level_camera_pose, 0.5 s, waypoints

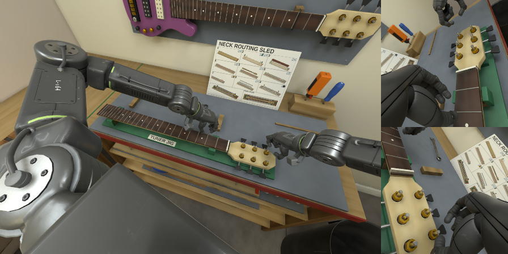R 302 495 273, 0 100 0, -27 0 96, 13, tips 14 21 90, 15 57 92, 5 36 62, -8 34 55, -18 33 50. L 67 487 357, 0 100 0, -97 0 -23, 20, tips 13 -23 105, 17 -55 105, 3 -56 105, -10 -56 102, -23 -58 92. Base. Head 33 52. Camera 616, 0 79 61, 100 0 0
R575624318500600500473500596013t500500500i500500500m500500500r500500500l500500500 L517622339500600500403500477020t500500500i500500500m500500500r500500500l500500500 B500500500 E500500

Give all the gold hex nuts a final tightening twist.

R576623318500600500470500595019t499495500i499505500r500500499 L516621339500600500403500478029t500505500i500494500m500494500r500494500l500495500 E495498
